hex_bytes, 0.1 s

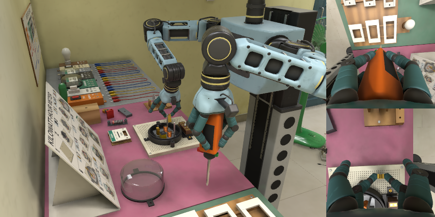R 12 553 1078, -11 93 34, 95 0 32, 112, tips 18 -72 129, 19 57 134, -19 15 132, -19 -15 132. L 106 354 544, 0 100 0, -97 0 -26, 19, tips 19 17 130, 19 -18 130, -19 -17 130, -19 17 130. Base. Camera 612, -1 45 89, 100 1 0

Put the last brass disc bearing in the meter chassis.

7F78057FC7FB830800000800800800800800800800800800800800800800800800800800800F57800800800800800800800800800800800800800800800
